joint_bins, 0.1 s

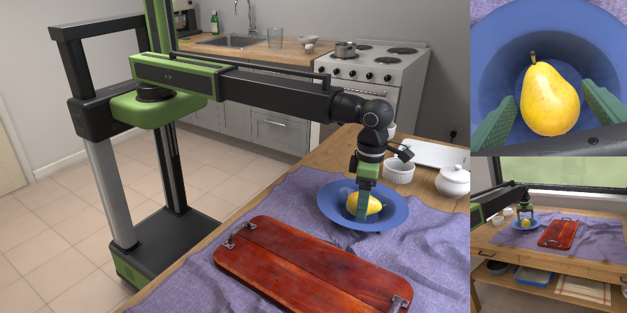R joints 2 337 0 -90 -18, 905 -28 39, 0 0 -100, 27 -96 0, 85. Torso joints 655. Camera 1138 -790 614, -58 66 -48, 77 63 -6

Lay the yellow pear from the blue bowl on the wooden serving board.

128 128 128 128 128 190 128
